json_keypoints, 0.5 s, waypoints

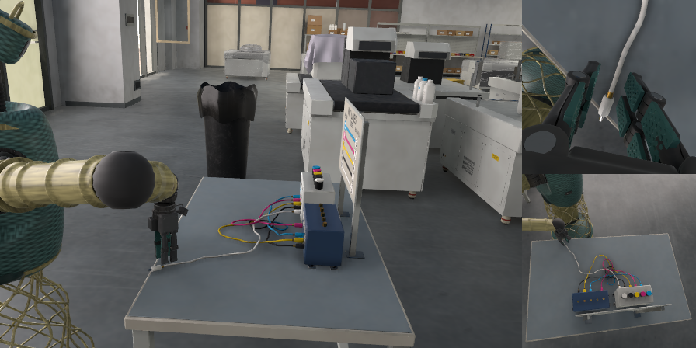R 500 -183 44, 0 0 -100, 27 -96 0, 32. Base. Camera 369 -1497 726, 30 91 -30, 95 -30 3
{"arm": {"points": [499.5, -182.8, 163.9, 492.8, -157.8, 43.9, 506.7, -207.8, 43.9]}, "base": [0.0, 0.0, 0.000]}

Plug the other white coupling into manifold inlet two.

{"arm": {"points": [493.5, -189.3, 153.2, 488.2, -168.5, 33.2, 499.3, -209.9, 33.2]}, "base": [-0.3, 0.0, 0.000]}
